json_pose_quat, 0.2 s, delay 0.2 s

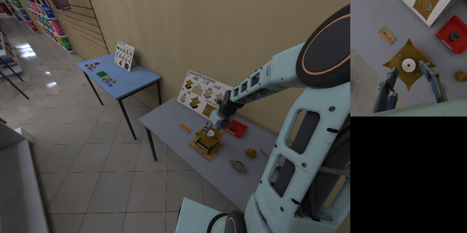R 492 105 172, 17 12 -98, 58 -81 0, 70. Base. Camera -5 162 750, 66 23 -72, 34 -94 0
{"arm": {"position": [0.492, 0.105, 0.172], "rotation": [0.032, -0.946, -0.305, -0.101], "gripper": 0.070}, "base": [0.000, 0.000, 0.000]}

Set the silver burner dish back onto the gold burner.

{"arm": {"position": [0.471, 0.052, 0.193], "rotation": [0.021, -0.926, -0.368, -0.076], "gripper": 0.082}}
